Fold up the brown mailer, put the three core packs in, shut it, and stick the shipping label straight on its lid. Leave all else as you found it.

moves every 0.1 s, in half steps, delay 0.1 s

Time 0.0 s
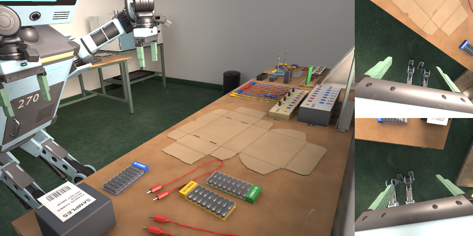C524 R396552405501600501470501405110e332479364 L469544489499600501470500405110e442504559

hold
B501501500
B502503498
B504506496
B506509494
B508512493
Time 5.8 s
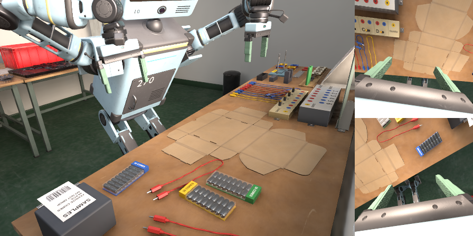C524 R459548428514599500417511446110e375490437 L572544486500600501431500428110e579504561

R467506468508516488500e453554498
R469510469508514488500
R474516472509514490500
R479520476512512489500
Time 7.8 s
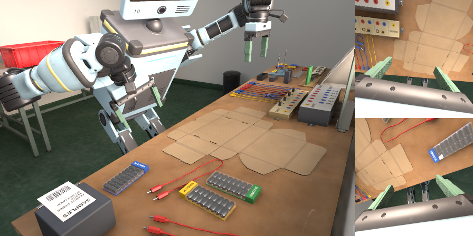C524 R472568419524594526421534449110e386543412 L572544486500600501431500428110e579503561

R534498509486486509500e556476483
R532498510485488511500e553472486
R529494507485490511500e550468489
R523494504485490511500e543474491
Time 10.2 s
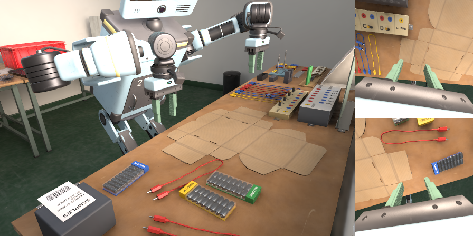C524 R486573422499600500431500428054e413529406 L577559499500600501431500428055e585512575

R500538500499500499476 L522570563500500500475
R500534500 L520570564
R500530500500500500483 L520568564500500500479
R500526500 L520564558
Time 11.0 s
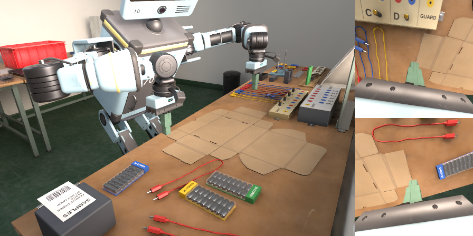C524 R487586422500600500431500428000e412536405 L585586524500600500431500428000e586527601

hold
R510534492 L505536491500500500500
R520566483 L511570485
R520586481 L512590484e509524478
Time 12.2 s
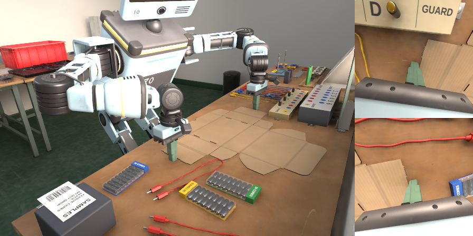C524 R490608419500600500431500428000e416544405 L587610521500600500431500428000e588535595

R500508503 L499506499
R502502507 L496502496
R506502511 L492502490
R508502512 L491502489
R506502508 L493502493
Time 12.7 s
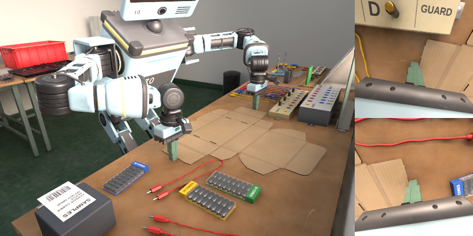C524 R491608420500600499430499428000e416545405 L586610520500600500431500428000e588535595

hold
R504502504501498499500
hold
hold
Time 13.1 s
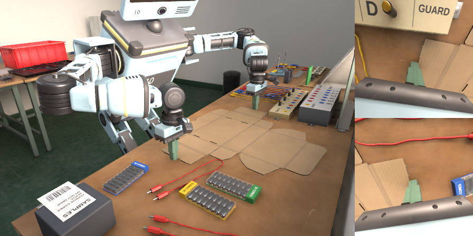C524 R491608420499600499431499428000e417545405 L586610520501600501431501428000e588535594

R504496504503500497500 L496496496497500503500
R504490504 L496490496496500504500
R503480505503500497500e497486500 L494480495
R505474507 L493474493
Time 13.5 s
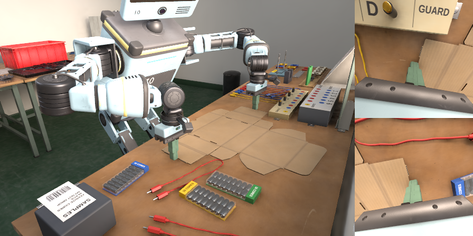C524 R491608420500600500431500428000e416544405 L586610520500600500431500428000e588535595

R508470510 L491472492
R509472511 L491474492
R509482508 L491482492
L493492493
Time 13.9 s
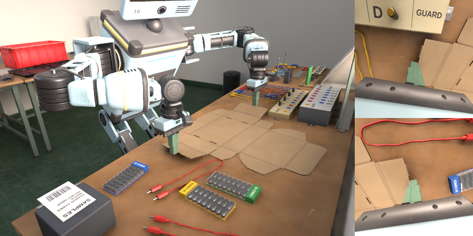C524 R492602421500600500431500428000e417541405 L585604519499600500431499428000e588533595

hold
hold
R497514497504498496500 L504516504496500502500
R490530491 L512530511495500503500
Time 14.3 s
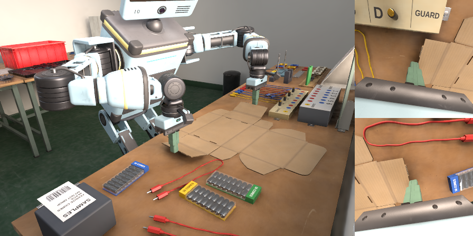C524 R492602421500600500431500428000e417541405 L585603519499600500431499428000e588533595

R488536489505500497500 L509534511496500504500
R494528495505500497500 L506528505496500504500
R503516503503500497500 L497518497
R510504509 L491504489
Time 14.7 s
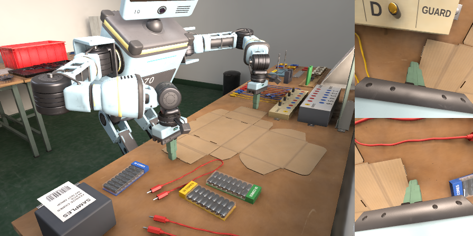C524 R490608419503600503431504428000e413544405 L587610521497600497431495428000e587536598

R510502509501500499500 L491502489499502501500
R504500504503500497500 L494500495497502503500
R504492504501500499500 L494492495
R504480504 L494480495499500501500
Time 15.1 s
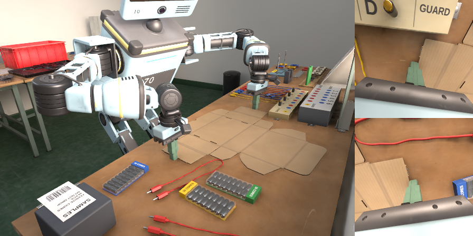C524 R491608420504600504431505428000e414545405 L586610520496600496431495428000e587536597

R509468508507500493500 L492468490493500505500
R511462512515500486500 L489462488486500512500
R515462519518498483500 L483460482482500517500
R520464523519498482500 L481464480481502518500
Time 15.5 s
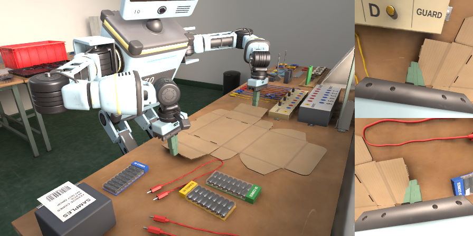C524 R492603421508599508431511429000e412543405 L585604519493599492431489428000e587535599

R524470527518500483500 L476470476482502517500e497494516
R527476530516500485500 L473476473484500515500e499494501
R532484534514498488500 L467482468488500513500
R532488534511498491500e520498499 L466488466491500510500
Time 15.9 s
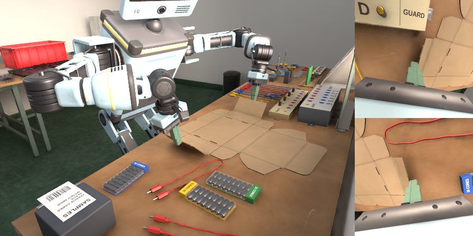C524 R496596425519596519433526431000e410543406 L581597515482596480433473431000e586534602

R533492535e527494497 L466492466
R535496536504500496500 L467494465496500504500
R532500534504500496500 L468498466496502504500
R527500530504500496500 L472500472496502504500
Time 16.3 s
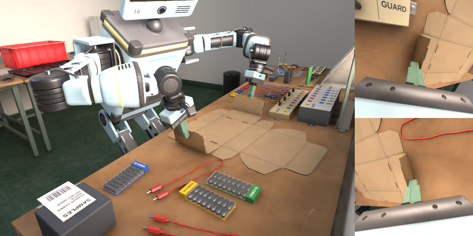C524 R503594432523594524435533432000e415542405 L574595508477594476435467432000e587534598

R518500519 L479500481
L493500493
R486496485496500504500 L513496512505500494500
R468496466489500512500 L531496531511500488500
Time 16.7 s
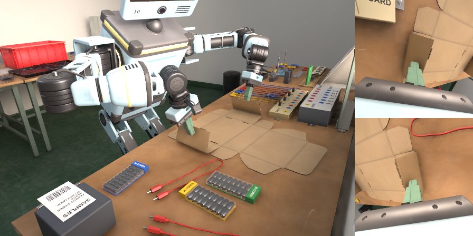C524 R507594436525594525435535432000e418543405 L570595504475593475435464433000e588534594

R458502457484500515500 L540502542515498484500e497486516
R457510456481500518500 L544512547519498482500e496486513
R458514457481500518500 L543516544519500482500e498492509
R465512458482500517500 L540514536518500483500
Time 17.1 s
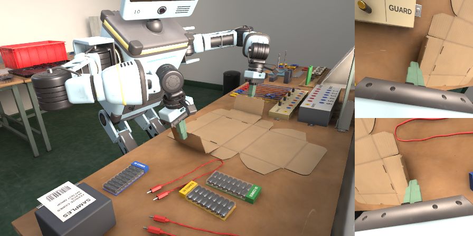C524 R500594429517597517433524430000e415541405 L577595511484597483433476430000e587532597

R490488467488500511500 L532488512512500489500
R516464474493500507500 L526464486505500494500
R546472482496500504500 L520472456504500496500
R567494488496500504500 L513494434504500496500
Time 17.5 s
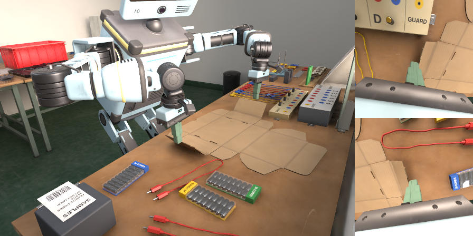C524 R496592421506600506431509428000e417538405 L585594515494600493431491428000e587530595

R579508490496500504500e587494508 L513508420505500497500
R582512490495500503500 L513512417504500496500e502492408
R573526493495500503500 L509526427504500496500
R558538496495500503500 L507536442504500496500
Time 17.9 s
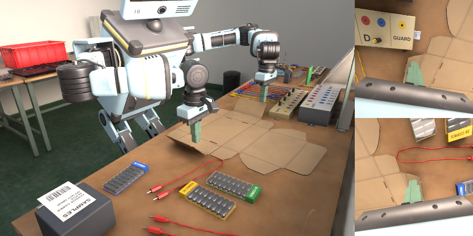C524 R512592418503600503431504428000e434537407 L588594499496600497431495428000e589528577

R532530497 L504530469
hold
L500500500499500499500
R499498501 L500498500
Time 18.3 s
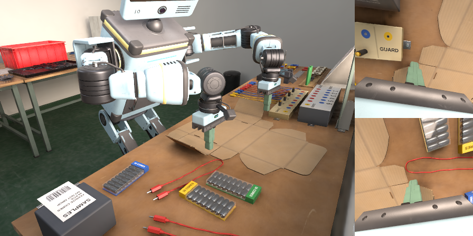C524 R520598418501600501431501428000e443539409 L589600491498600499431498428000e588530568

hold
hold
hold
L503500500
L503500500
